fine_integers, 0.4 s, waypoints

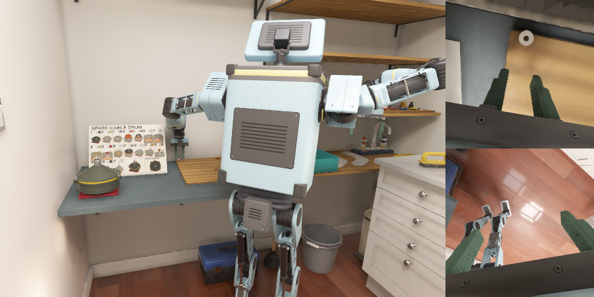R 326 -348 1117, 0 0 -100, 0 -100 0, 110. L 329 697 850, -1 0 -100, 65 -76 0, 32. Base. Camera -1114 -288 1359, 88 41 -25, 43 -90 3
32624,-34846,111694,31408,-7,-12,11000,32942,69685,84952,-29436,-10974,87,3189,0,0,0

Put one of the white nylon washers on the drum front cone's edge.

32588,-34845,111741,31409,-6,-9,11000,33416,70129,84889,-29180,-10958,-927,3005,0,11,1
